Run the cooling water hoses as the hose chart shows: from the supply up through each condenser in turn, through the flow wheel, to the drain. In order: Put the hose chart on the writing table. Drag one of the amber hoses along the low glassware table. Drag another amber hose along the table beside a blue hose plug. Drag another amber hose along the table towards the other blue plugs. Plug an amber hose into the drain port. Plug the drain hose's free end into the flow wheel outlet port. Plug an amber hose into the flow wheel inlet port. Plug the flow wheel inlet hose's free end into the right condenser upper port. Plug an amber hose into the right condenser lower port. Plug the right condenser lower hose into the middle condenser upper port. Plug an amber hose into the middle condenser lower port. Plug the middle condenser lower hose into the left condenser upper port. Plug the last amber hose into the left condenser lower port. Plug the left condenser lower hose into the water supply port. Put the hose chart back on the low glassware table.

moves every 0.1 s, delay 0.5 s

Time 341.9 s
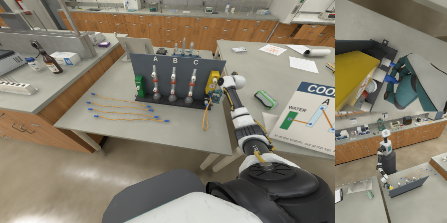C551 R577640399430554547557582492010t517529606i519563607m506545563r490542556l478542551e583603297 E481549

R513483478499500500500r500500502
R509476474497500499500m500500501r500500502
R491471474495498498500r500500502l500500501
R472470478495496498500l500500501
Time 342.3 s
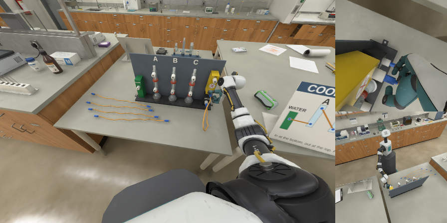C551 R577639399430554547557582492015t517525606i517568607m506543572r490541562l479539556e584603296 E481549

R459471485497495499500
R453473490500494501500r500500501l500501501
R451476493503493503500
R453478493505493505500
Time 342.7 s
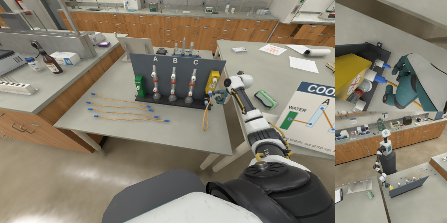C551 R579631389431557545559580489014t517527607i517568607m506543574r490540565l479539558e596598289 E481549

R453477492506493506500
R454479488506494506500
R456484483506496506500
R466494478505499505500
